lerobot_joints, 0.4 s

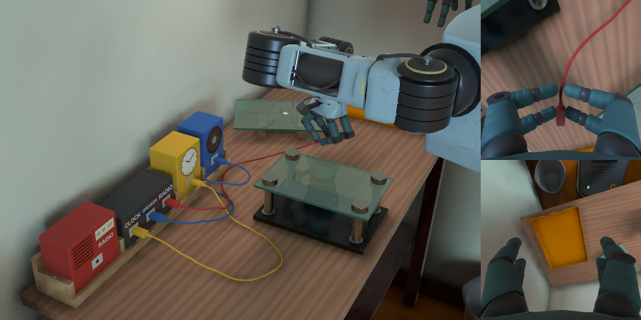R joints 122 88 -98 116 -78 111 120, 363 -393 1078, 0 0 -100, 0 100 0, 112, tips 19 -66 131, 19 66 131, -19 66 131, -19 -66 131. L joints 89 13 -107 94 -92 73 72, 416 -9 845, -1 1 -100, 99 -16 -1, 5, tips 19 11 109, 19 -11 109, -19 -13 110, -19 13 110. Torso joints 682. Base. Camera -352 1058 1599, 60 -61 -52, -71 -70 1
{"right_j1.pos": 122.3, "right_j2.pos": 88.5, "right_j3.pos": -98.4, "right_j4.pos": 116.5, "right_j5.pos": -78.1, "right_j6.pos": 110.8, "right_j7.pos": 120.2, "right_grip.pos": 100, "right_thumb_x.pos": 18.6, "right_thumb_y.pos": -65.9, "right_thumb_z.pos": 131.1, "right_index_x.pos": 18.6, "right_index_y.pos": 65.7, "right_index_z.pos": 131.2, "right_middle_x.pos": -18.6, "right_middle_y.pos": 65.7, "right_middle_z.pos": 131.2, "right_ring_x.pos": -18.6, "right_ring_y.pos": -65.7, "right_ring_z.pos": 131.2, "left_j1.pos": 89.3, "left_j2.pos": 13.4, "left_j3.pos": -107.3, "left_j4.pos": 94.1, "left_j5.pos": -91.9, "left_j6.pos": 73.0, "left_j7.pos": 71.8, "left_grip.pos": 5, "left_thumb_x.pos": 18.6, "left_thumb_y.pos": 10.9, "left_thumb_z.pos": 109.3, "left_index_x.pos": 18.6, "left_index_y.pos": -10.8, "left_index_z.pos": 109.0, "left_middle_x.pos": -18.6, "left_middle_y.pos": -12.6, "left_middle_z.pos": 110.1, "left_ring_x.pos": -18.6, "left_ring_y.pos": 12.5, "left_ring_z.pos": 110.2, "t1.pos": 681.9, "forward.pos": 0.0, "left.pos": 0.0, "turn_left.pos": 0.0}

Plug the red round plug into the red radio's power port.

{"right_j1.pos": 122.6, "right_j2.pos": 88.2, "right_j3.pos": -98.1, "right_j4.pos": 116.2, "right_j5.pos": -77.8, "right_j6.pos": 111.3, "right_j7.pos": 120.3, "right_grip.pos": 100, "right_thumb_x.pos": 18.6, "right_thumb_y.pos": -65.8, "right_thumb_z.pos": 131.2, "right_index_x.pos": 18.6, "right_index_y.pos": 65.7, "right_index_z.pos": 131.2, "right_middle_x.pos": -18.6, "right_middle_y.pos": 65.7, "right_middle_z.pos": 131.2, "right_ring_x.pos": -18.6, "right_ring_y.pos": -65.7, "right_ring_z.pos": 131.2, "left_j1.pos": 89.8, "left_j2.pos": 13.6, "left_j3.pos": -107.1, "left_j4.pos": 88.1, "left_j5.pos": -89.3, "left_j6.pos": 72.3, "left_j7.pos": 106.0, "left_grip.pos": 5, "left_thumb_x.pos": 18.5, "left_thumb_y.pos": 11.1, "left_thumb_z.pos": 109.5, "left_index_x.pos": 18.6, "left_index_y.pos": -11.0, "left_index_z.pos": 109.2, "left_middle_x.pos": -18.6, "left_middle_y.pos": -6.5, "left_middle_z.pos": 106.1, "left_ring_x.pos": -18.6, "left_ring_y.pos": 6.4, "left_ring_z.pos": 106.1, "t1.pos": 678.3, "forward.pos": 0.1, "left.pos": 0.0, "turn_left.pos": 0.0}
